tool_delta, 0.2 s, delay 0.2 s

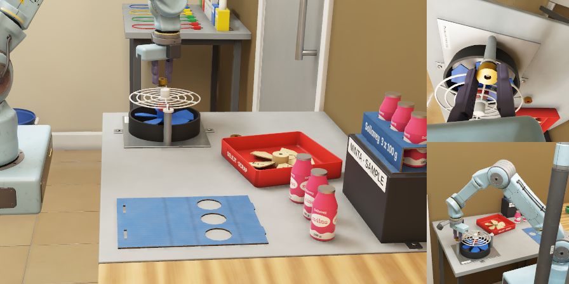R -102 464 1749, -1 100 0, 83 0 56, 25. Base. Camera 572, 1 34 94, 100 -4 0

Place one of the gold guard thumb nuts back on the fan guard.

R488496503500500605495 B500500500
